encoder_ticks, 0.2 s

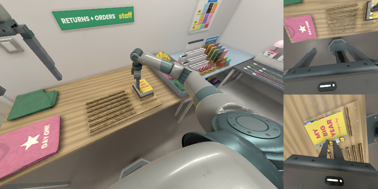R joints 64 39 -59 91 -110 103 162, 653 -279 919, 0 0 -100, -89 46 0, 20. L joints 122 37 -84 112 -56 102 -100, 462 154 1279, 0 0 -100, 0 -100 0, 128. Torso joints 740. Base. Camera 126 -37 1463, 59 -31 -75, -46 -89 0
2772,2493,1375,3088,793,3220,3892,20,3440,2468,1087,3326,1411,3210,914,128,740,0,0,2048

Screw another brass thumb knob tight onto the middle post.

2771,2491,1380,3086,796,3225,3926,15,3440,2469,1087,3326,1411,3210,914,128,740,0,0,2048
